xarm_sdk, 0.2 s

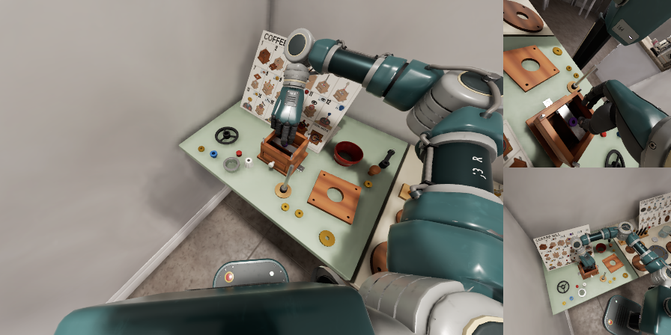R 482 -145 130, 0 -1 -100, -94 34 0, 24, tips 15 28 125, 23 66 126, 6 67 126, -10 40 66, -21 39 60. Base. Camera 124 -8 517, 54 -3 -84, -7 -100 0
arm.set_servo_cartesian([482.2, -144.9, 129.9, 179.9, -0.4, -109.6])
arm.set_gripper_position(209)
arm.move_thumb(15.2, 27.7, 124.8)
arm.move_index(23.4, 66.1, 125.8)
arm.move_middle(6.0, 66.5, 125.7)
arm.move_ring(-9.5, 39.9, 65.9)
arm.move_little(-21.3, 38.6, 59.7)
base.move(0.0, 0.0, 0.0)

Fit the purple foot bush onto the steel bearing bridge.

arm.set_servo_cartesian([489.1, -146.3, 119.4, 179.9, -0.3, -109.7])
arm.set_gripper_position(278)
arm.move_thumb(15.2, 23.6, 124.8)
arm.move_index(23.4, 70.1, 125.8)
arm.move_middle(6.0, 70.5, 125.7)
arm.move_ring(-9.6, 39.9, 65.7)
arm.move_little(-21.1, 38.6, 59.8)
